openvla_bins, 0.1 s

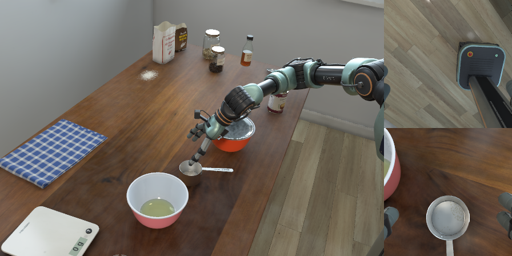R 2 68 1187, -60 63 49, 2 -60 80, 111, tips 0 -65 146, 12 64 147, -12 64 147. L 465 333 541, -7 80 60, -35 -58 73, 126, tips 0 75 145, 12 -74 147, -12 -74 147. Camera 899, 7 -80 -60

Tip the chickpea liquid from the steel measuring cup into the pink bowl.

128 128 128 128 128 128 227 128 128 128 128 128 128 128 128 128 128 128 128 128 128 128 255 128 128 128 128 128 128 128 128 128
